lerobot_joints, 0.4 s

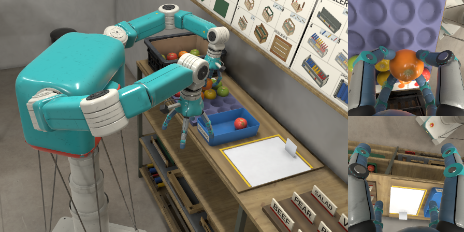R joints 111 57 -84 96 -64 92 151, 450 -178 285, 0 0 -100, 0 100 0, 126, tips 0 -73 123, 72 0 123, 0 72 123, -72 0 123. L joints 69 79 -60 102 -77 93 -60, 429 371 149, -11 -8 -99, -15 -98 10, 45, tips 0 30 123, 31 0 123, 0 -29 123, -31 0 123. Torso joints 454. Base. Camera 605 -1138 1011, -17 80 -57, 97 23 4
{"right_j1.pos": 110.9, "right_j2.pos": 57.1, "right_j3.pos": -83.8, "right_j4.pos": 95.7, "right_j5.pos": -63.7, "right_j6.pos": 92.0, "right_j7.pos": 151.0, "right_grip.pos": 100, "right_thumb_x.pos": 0.0, "right_thumb_y.pos": -72.6, "right_thumb_z.pos": 123.2, "right_index_x.pos": 72.4, "right_index_y.pos": 0.0, "right_index_z.pos": 123.3, "right_middle_x.pos": 0.0, "right_middle_y.pos": 72.4, "right_middle_z.pos": 123.3, "right_ring_x.pos": -72.4, "right_ring_y.pos": 0.0, "right_ring_z.pos": 123.3, "left_j1.pos": 68.6, "left_j2.pos": 78.9, "left_j3.pos": -60.0, "left_j4.pos": 101.7, "left_j5.pos": -77.1, "left_j6.pos": 93.5, "left_j7.pos": -60.2, "left_grip.pos": 36, "left_thumb_x.pos": 0.0, "left_thumb_y.pos": 29.6, "left_thumb_z.pos": 122.8, "left_index_x.pos": 30.9, "left_index_y.pos": 0.0, "left_index_z.pos": 122.8, "left_middle_x.pos": 0.0, "left_middle_y.pos": -29.2, "left_middle_z.pos": 122.9, "left_ring_x.pos": -31.2, "left_ring_y.pos": 0.0, "left_ring_z.pos": 122.6, "t1.pos": 454.5, "forward.pos": 0.0, "left.pos": 0.0, "turn_left.pos": 0.0}

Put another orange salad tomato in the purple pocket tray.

{"right_j1.pos": 110.9, "right_j2.pos": 57.1, "right_j3.pos": -83.8, "right_j4.pos": 95.6, "right_j5.pos": -63.7, "right_j6.pos": 92.0, "right_j7.pos": 151.0, "right_grip.pos": 100, "right_thumb_x.pos": 0.0, "right_thumb_y.pos": -72.5, "right_thumb_z.pos": 123.2, "right_index_x.pos": 72.3, "right_index_y.pos": 0.0, "right_index_z.pos": 123.3, "right_middle_x.pos": 0.0, "right_middle_y.pos": 72.3, "right_middle_z.pos": 123.3, "right_ring_x.pos": -72.3, "right_ring_y.pos": 0.0, "right_ring_z.pos": 123.3, "left_j1.pos": 62.5, "left_j2.pos": 74.4, "left_j3.pos": -62.8, "left_j4.pos": 101.6, "left_j5.pos": -83.6, "left_j6.pos": 86.0, "left_j7.pos": -59.1, "left_grip.pos": 24, "left_thumb_x.pos": 0.0, "left_thumb_y.pos": 21.5, "left_thumb_z.pos": 120.4, "left_index_x.pos": 17.5, "left_index_y.pos": 0.0, "left_index_z.pos": 119.0, "left_middle_x.pos": 0.0, "left_middle_y.pos": -17.5, "left_middle_z.pos": 119.2, "left_ring_x.pos": -18.0, "left_ring_y.pos": 0.0, "left_ring_z.pos": 118.8, "t1.pos": 454.5, "forward.pos": 0.1, "left.pos": 0.0, "turn_left.pos": 0.0}
